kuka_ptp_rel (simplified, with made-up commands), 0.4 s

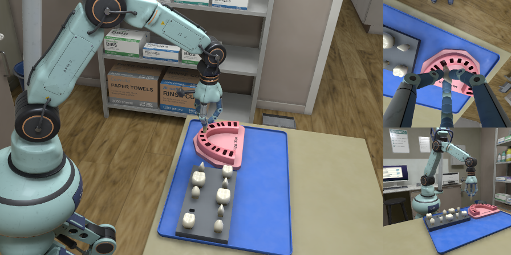R joints -11 19 97 -3 55 -52, 473 95 145, 0 0 -100, 43 90 0, 11, tips 0 -16 146, 11 6 146, -11 6 147. Torso joints 228. Base. Camera 246 -971 905, 13 80 -59, 99 -13 5

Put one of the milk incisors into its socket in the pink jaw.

PTP_REL {A1 -6.56, A2 6.15, A3 -7.17, A4 -0.99, A5 1.39, A6 13.85}
GRIP(0.0)
